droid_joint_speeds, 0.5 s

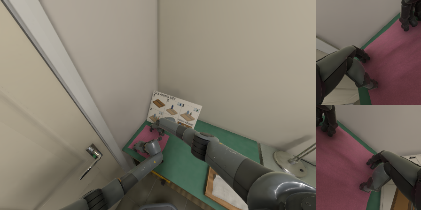R joints 51 7 -65 30 86 -28 -43, 638 -18 16, 2 0 -100, 57 82 1, 64, tips 17 8 124, 28 91 126, 6 85 125, -16 86 121. L joints 15 5 -52 66 -21 -85 112, 488 87 15, -1 3 -100, -57 -82 -1, 73, tips 17 0 123, 28 -90 125, 6 -90 124, -16 -87 121. Torso joints 842. Camera 130 -5 803, 73 -4 -68, -6 -100 0

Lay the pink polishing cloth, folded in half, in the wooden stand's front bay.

[-0.02, 0.04, -0.03, 0.08, -0.04, 0.01, 0.08, 0.56, 0.000, 0.005, -0.001, 0.000, -0.004, -0.002, 0.000, -0.003, 0.000, 0.001, -0.005, 0.000, 0.00, 0.00, 0.00, 0.00, 0.00, 0.00, 0.00, 0.48, 0.000, -0.007, -0.001, -0.002, 0.007, 0.000, 0.000, 0.007, 0.000, 0.001, 0.014, 0.000, 0.000]
